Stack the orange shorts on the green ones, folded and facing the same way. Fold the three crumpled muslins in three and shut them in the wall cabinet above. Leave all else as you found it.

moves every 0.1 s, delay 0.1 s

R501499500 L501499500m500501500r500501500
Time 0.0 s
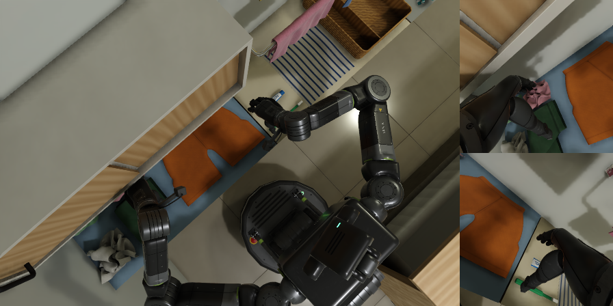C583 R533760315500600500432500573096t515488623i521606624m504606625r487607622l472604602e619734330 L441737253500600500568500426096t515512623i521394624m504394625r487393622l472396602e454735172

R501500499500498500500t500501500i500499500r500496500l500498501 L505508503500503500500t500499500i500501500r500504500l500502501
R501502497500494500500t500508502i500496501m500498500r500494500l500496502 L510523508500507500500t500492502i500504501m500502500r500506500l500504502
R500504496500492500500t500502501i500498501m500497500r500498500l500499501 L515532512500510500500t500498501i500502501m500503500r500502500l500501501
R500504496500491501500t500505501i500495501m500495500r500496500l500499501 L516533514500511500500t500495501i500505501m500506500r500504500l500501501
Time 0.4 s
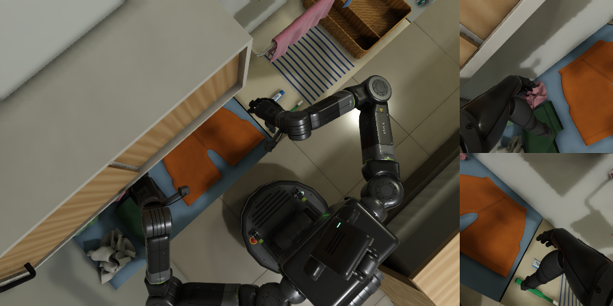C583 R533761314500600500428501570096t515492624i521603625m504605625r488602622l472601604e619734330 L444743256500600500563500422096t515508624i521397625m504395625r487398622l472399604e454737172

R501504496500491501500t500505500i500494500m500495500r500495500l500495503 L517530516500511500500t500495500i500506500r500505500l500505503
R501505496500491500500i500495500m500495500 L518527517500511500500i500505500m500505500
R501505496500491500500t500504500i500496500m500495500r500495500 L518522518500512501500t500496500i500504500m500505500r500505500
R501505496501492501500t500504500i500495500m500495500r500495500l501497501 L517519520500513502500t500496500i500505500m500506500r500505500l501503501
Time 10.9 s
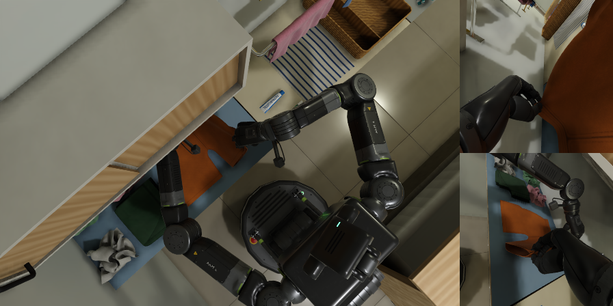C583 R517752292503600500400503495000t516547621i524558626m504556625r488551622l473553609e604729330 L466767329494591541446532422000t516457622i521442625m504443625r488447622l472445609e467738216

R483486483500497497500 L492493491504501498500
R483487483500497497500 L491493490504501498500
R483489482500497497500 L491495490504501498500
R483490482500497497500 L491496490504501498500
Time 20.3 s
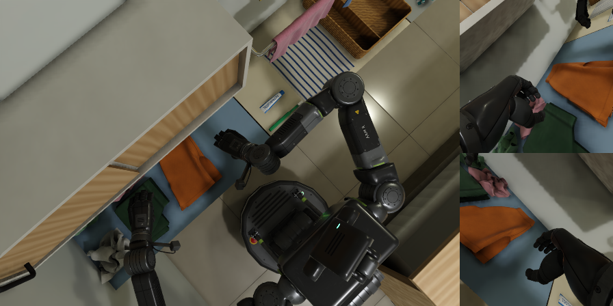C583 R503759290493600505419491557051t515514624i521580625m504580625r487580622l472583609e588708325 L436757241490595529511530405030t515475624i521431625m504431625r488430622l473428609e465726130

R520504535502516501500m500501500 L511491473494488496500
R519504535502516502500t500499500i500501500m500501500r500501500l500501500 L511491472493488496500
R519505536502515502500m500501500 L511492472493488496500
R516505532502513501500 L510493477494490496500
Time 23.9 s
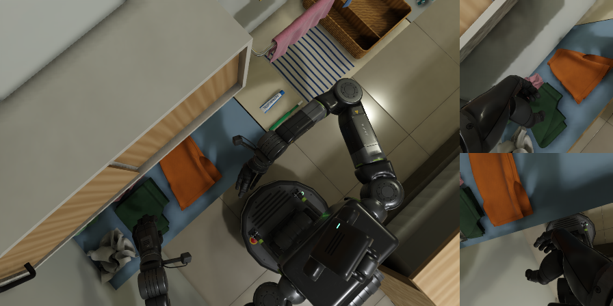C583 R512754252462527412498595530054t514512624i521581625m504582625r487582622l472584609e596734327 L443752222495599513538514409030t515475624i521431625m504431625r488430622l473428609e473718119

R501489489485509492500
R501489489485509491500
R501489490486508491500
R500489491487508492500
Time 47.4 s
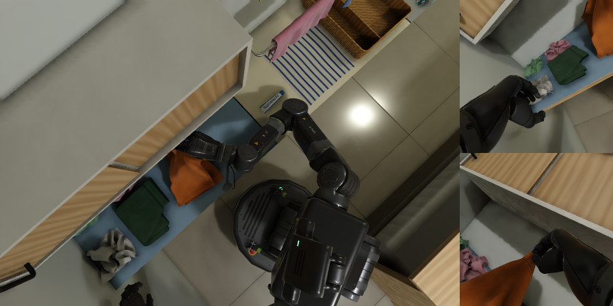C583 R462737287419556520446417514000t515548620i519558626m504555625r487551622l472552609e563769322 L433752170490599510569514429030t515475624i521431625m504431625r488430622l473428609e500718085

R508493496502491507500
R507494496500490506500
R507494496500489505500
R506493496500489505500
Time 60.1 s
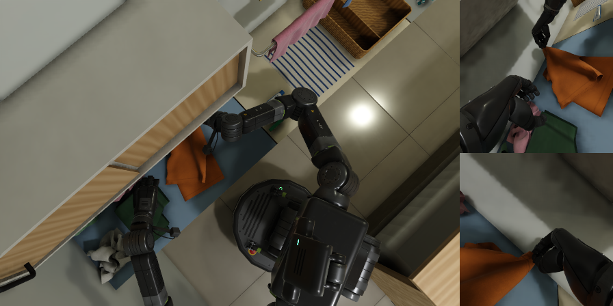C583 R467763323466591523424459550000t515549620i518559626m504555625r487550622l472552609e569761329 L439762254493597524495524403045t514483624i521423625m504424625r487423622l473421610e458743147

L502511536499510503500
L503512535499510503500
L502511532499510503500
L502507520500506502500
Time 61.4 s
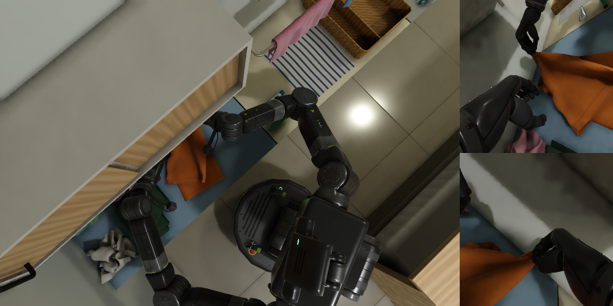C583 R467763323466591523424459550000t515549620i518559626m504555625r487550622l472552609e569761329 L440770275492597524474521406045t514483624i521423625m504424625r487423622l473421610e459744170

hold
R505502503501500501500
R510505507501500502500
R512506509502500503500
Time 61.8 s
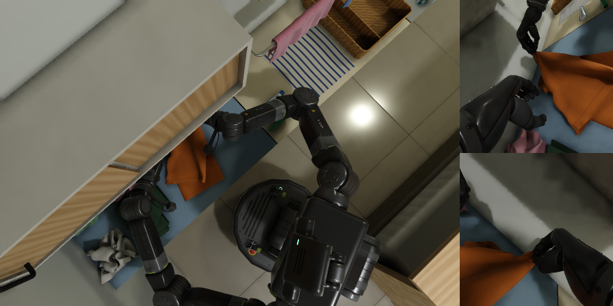C583 R467764323465591523424458550000t515549620i518559626m504555625r487550622l472552609e570761329 L439770275492597524474521406045t514483624i521423625m504424625r487423622l473421610e459744170

R512506508502500503500
R512506508502500503500
R511505509502500503500
R511505509502500502500
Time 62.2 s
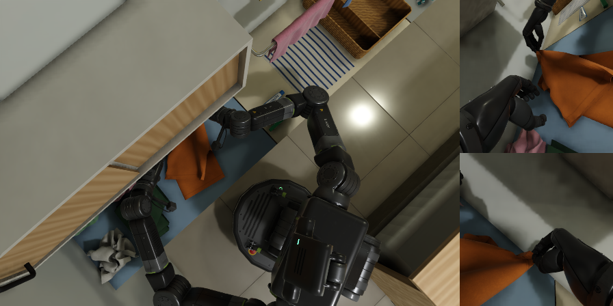C583 R473767328461589526426453549000t515549620i518559626m504555625r487550622l472552609e579761330 L439770275492597524474521406045t514483624i521423625m504424625r487423622l473421610e459744170

R511505508502501502500
R511505508501502503500
R512505508502502503500
R512505509502502502500
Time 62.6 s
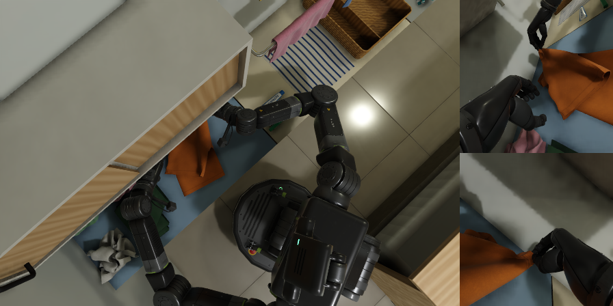C583 R477770332458586528429450549000t515549620i518559626m504555625r487550622l472552609e587760331 L439770275492597524474521406045t514483624i521423625m504424625r487423622l473421610e459744170

R511504508502501502500
R507502505
hold
hold
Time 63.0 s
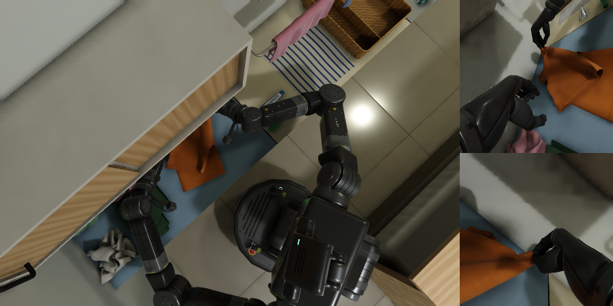C583 R481772335457585531431447549000t515549620i518559626m504555625r487550622l472552609e594759331 L439770275492597524474521406045t514483624i521423625m504424625r487423622l473421610e459744170

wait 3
R500498498
hold
R500498498
hold
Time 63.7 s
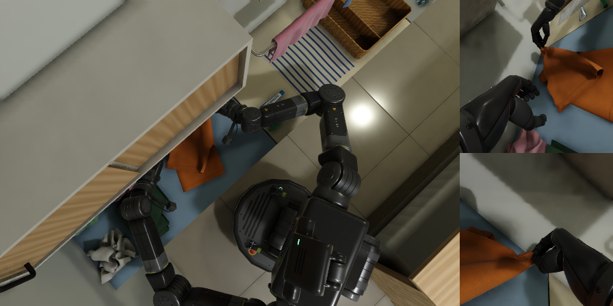C583 R480772335457585531431447549000t515549620i518559626m504555625r487550622l472552609e593759331 L439770275492597524474521406045t514483624i521423625m504424625r487423622l473421610e459744170

hold
L504500515500504501500t501498500i500502500m500501500r500502500l500501500
L507502531499507502500t501495500r500504500l500504500
L509503537499509503500t500498500m500502500r500502500l500501500
L508503534500509503500t500497500i500501500r500504500l500504500
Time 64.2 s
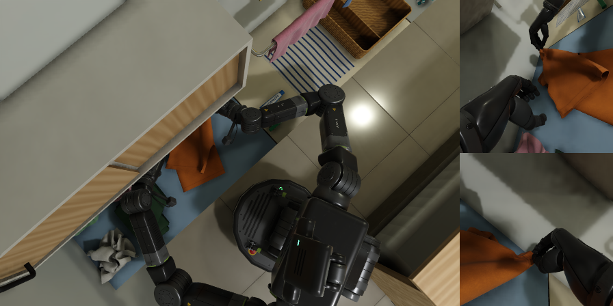C583 R480771335457585531431447549000t515549620i518559626m504555625r487550622l472552609e593759331 L440770279492597524470521407043t515482624i521424625m504424625r487424622l473422609e460743177

L508504531500508503500t501488498i500506499m500504499
L506505528500508503500t500497500i500504500m500504500
R501498498 L505507526499507503500t500497500m500502500
L506509524499506503500t499503501e515486534
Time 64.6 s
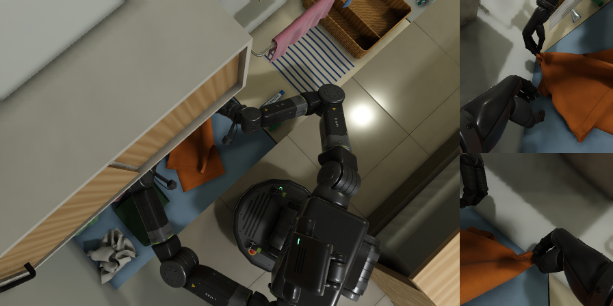C583 R480772335457585531431447549000t515549620i518559626m504555625r487550622l472552609e593759331 L444773296491597524456518412030t516473623i521429625m504428625r487429622l473426610e465741194

L506511523499505503500t500498500i500501500m500501500e517483534
L504512519499504503500t500502500e521485536
L503512514499503502500e525486535
L502511508499503502500e526487532
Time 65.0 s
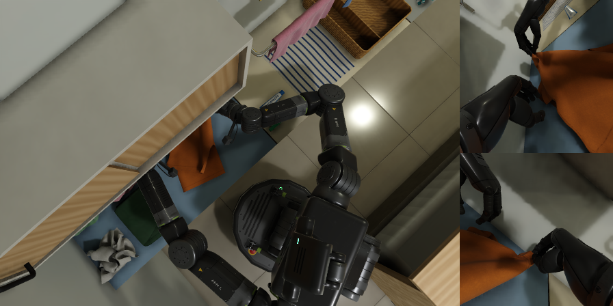C583 R481772335457585531431447549000t515549620i518559626m504555625r487550622l472552609e593759331 L445778306490597523449514415030t515475624i521430625m504429625r487429622l473427610e473734209

L502510503
L502509499
L500509497
L501508497
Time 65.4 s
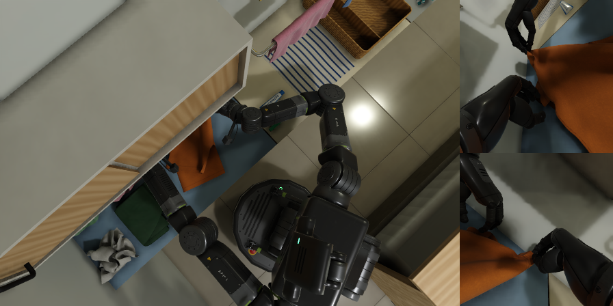C583 R481772335457585531431447549000t515549620i518559626m504555625r487550622l472552609e593759331 L446783309489597522446513417032t515477624i521430625m504430625r487429622l473427610e480732217

L503507498
L503506497
L502504497
Li500499500
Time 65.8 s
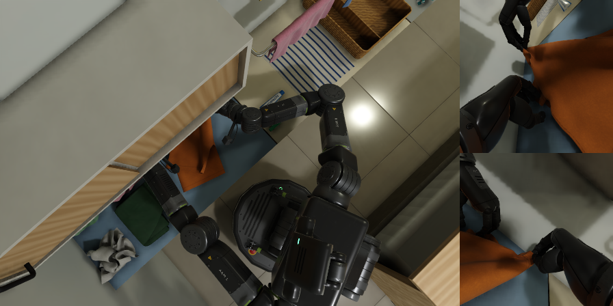C583 R481772335457585531431447549000t515549620i518559626m504555625r487550622l472552609e593759331 L446786308489597522446513417032t515477624i521430625m504430625r487429622l473427610e481734217

Lt501500501
Lt502501501
Lt501500501i500501500m500502500r500503500l500502500
Lt501498500i500501500m500501500r500505500l500506500
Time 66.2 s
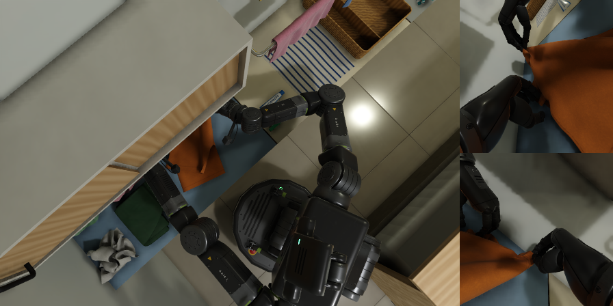C583 R481772335457585531431447549000t515549620i518559626m504555625r487550622l472552609e593759331 L446786308488597522446512417032t514476624i521430625m504430625r487429622l473427610e481734217

Lt502492499i500504500m500502500r500505500
L502502498500501500500t503482495i500509498m500504499l500504500
L503502499t503480495i500510498m500505499r500502500
L503501499499501500500t503478492i500512497m500507498r500503500l500503500e511494512
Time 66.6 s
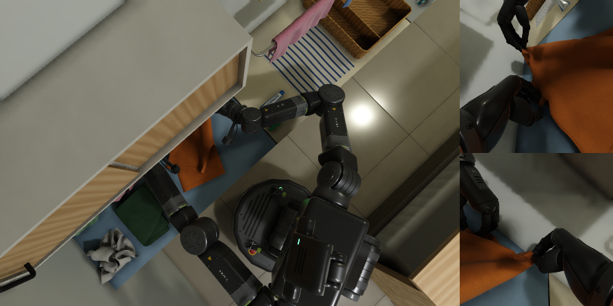C583 R481772335457585531431447549000t515549620i518559626m504555625r487550622l472552609e593759331 L447787308488597522446512417015t516464622i521435624m504434624r487434622l472433610e481734217

L502500498499501500500t502483493i499512497m501507498r500504500l500503500e512491512
L503500497t501490496m501506498r500504500l500504500e506496506
Lt500494498i500507498m500503500r500503500l500504500e502499501
Lt500497500i500506499r500503500
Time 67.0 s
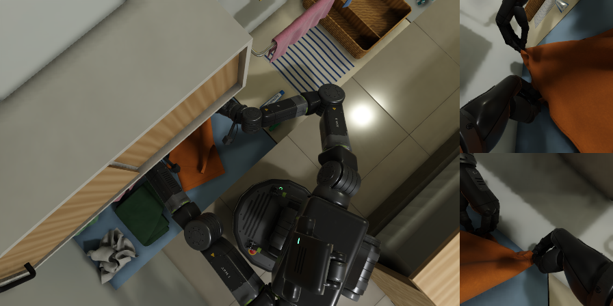C583 R481771335457585531431447549000t515549620i518559626m504555625r487550622l472552609e593759331 L447787309489597521445511417000t516454619i520440624m505442622r487439622l472437610e484732221

L501500498t500500501i500505499m500499501r500503500l500503500
Lt500503502i500503500m500499501r500503500
Lt500505502l500503500
Lt500506502i501500500m500499501r500502500
Lt500506502
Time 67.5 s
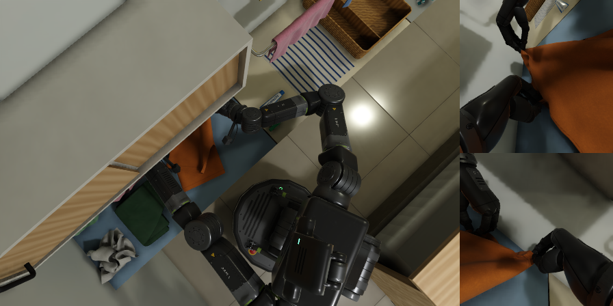C583 R481772335457585531431447549000t515549620i518559626m504555625r487550622l472552609e593759331 L447787309489597521445512417001t516457621i520441624m504441624r487443622l472441610e484731221

Lt499505502i500499501m500499501
Lt499504502i500499501
Li500498501
Lr500501500l500501500
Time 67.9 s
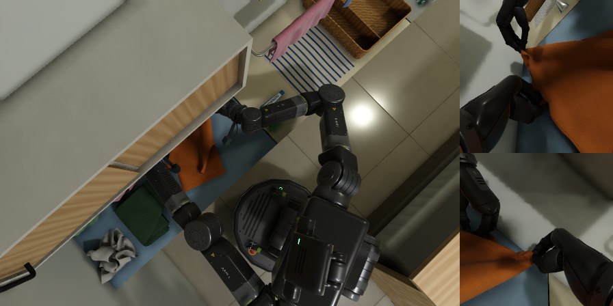C583 R481772335457585531431447549000t515549620i518559626m504555625r487550622l472552609e593759331 L447786309489597521445512417009t515465624i521441625m504440625r487444622l472443610e484731221

Li500499501m500501500
Lt500501500
hold
L502500498499501500500t500501500m500499500r500497500l500497500
Re500499501 Lt500498500i501500500r500499500l500499500
L502500498t501494499i500502500m500501500r500501500l500501500
Lt501490497i500503499m500503499
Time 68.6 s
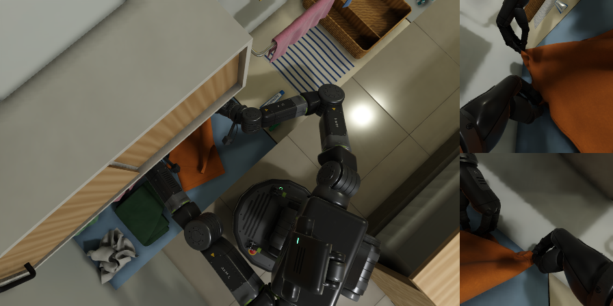C583 R481772335457585531431447549000t515549620i518559626m504555625r487550622l472552609e593759332 L448786309489597521444511418010t515465624i520441625m504440625r487443622l472441610e484732221

Lt501491497i500504499
Lt500495498r500501500l500501500
Lt500498500i500502500
Lt500499500
Lt501500500
Lt500501501i500501500m500500501r500501500l500501500
L501501497t500502501
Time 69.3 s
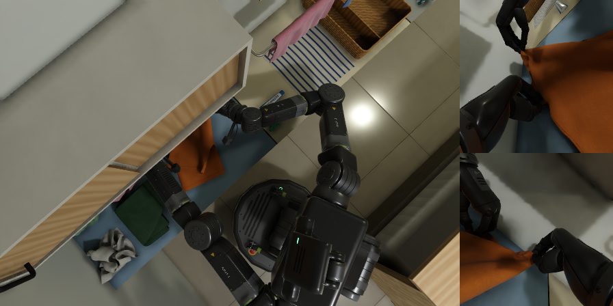C583 R481772335457585531431447549000t515549620i518559626m504555625r487550622l472552609e593759332 L448786309489597521444511418002t515460623i520443625m504442625r487446622l472444610e484731221

Lt500502501i501500500
Lr500501500l501501500
Lt500498500i500502500m500501500
L502501497t501488496i499506498m500504499
L503501497499501501500t503478490i499512495m500507497r500501500l500501500e505499503
L503501497t504474487i499515494m500508497r500502500e505499503
hold
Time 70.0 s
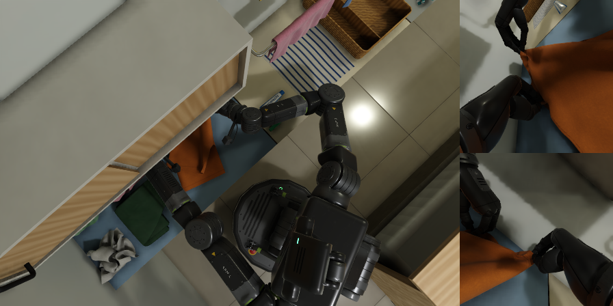C583 R481772335457585531431447549000t515549620i518559626m504555625r487550622l472552609e593759332 L448786309488597520443510418000t515452621i520446624m504447624r487448622l473446610e484731221

Lt504482491
Li500514494l500501500
Lt505482490m501506497r500501500l500502500
hold
hold
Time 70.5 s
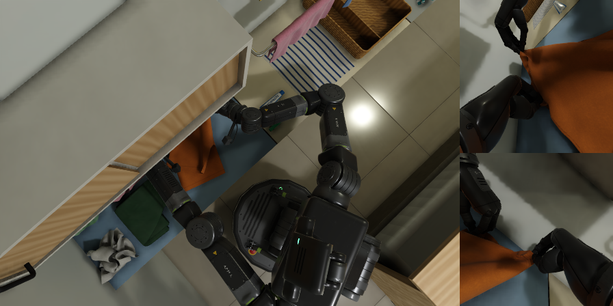C583 R481772335457585531431447549000t515549620i518559626m504555625r487550622l472552609e593759332 L448786309488597520443510418000t514450620i521446625m504447624r487450622l472448610e485731222

L497500496500498500500e485508485
L496500492501496500500e468515467
L495501488501495500500e468515463
L496500487501496500500e479508472
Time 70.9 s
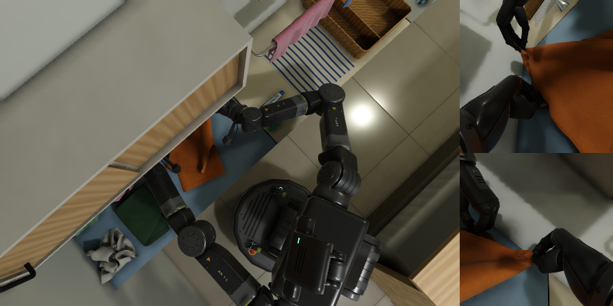C583 R481772335457585531431447549000t515549620i518559626m504555625r487550622l472552609e593759332 L447786307487597520446511416000t514449620i521446625m504447624r487450622l473448610e478734215

L497500489501496500500e485506480
L496500490501495500500e489505483
L495499491503496500500e490504484
L495498491504497499500e490503484
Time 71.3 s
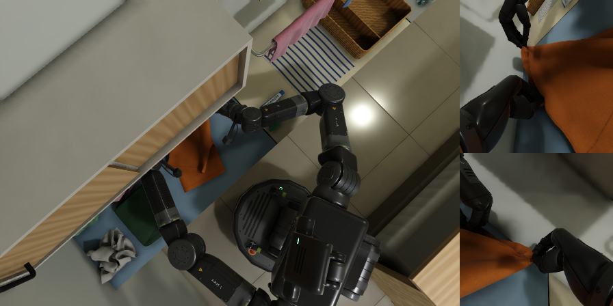C583 R481772335457585531431447549000t515549620i518559626m504555625r487550622l472552609e593759332 L445786304486597521452512413000t514449620i521446625m504447624r487450622l473448610e471737205

L495497492505497498500e491504484
L495494493506497497500e493505485
L496492493506497497500
L496493492506498498500
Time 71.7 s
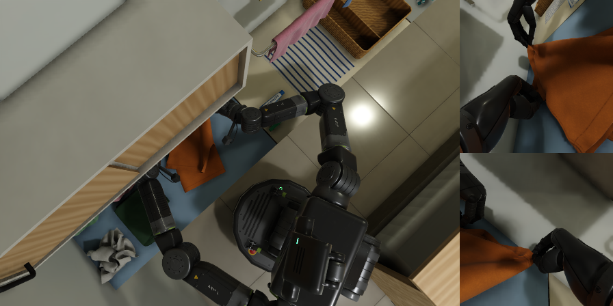C583 R480772335457585531431447549000t515549620i518559626m504555625r487550622l472552609e593759332 L443785301488595528456520412000t514449620i521446625m504447624r487450622l473448610e466738198

L496492493506498498500
L496492494506498498500
L498494496
L500498497501499499500
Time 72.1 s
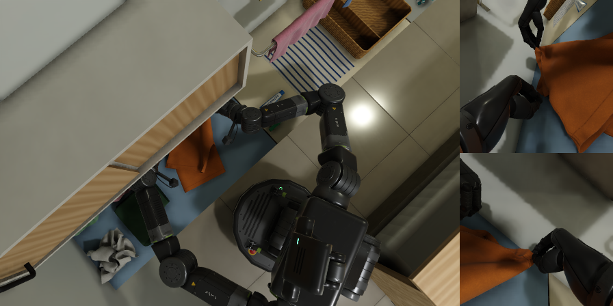C583 R481772335457585531431447549000t515549620i518559626m504555625r487550622l472552609e593759332 L441782299490593535459528413000t514449620i521446625m504447624r487450622l473448610e464740192

Lt504485493i498513495m500505498r500499500l500499500
Lt502494497i499508497m500503499
R500498497 L500498498t502498498i500506498m500501500
R499496490500498500500 L499496496t501502499i501503499m500499500r500498500l500498500
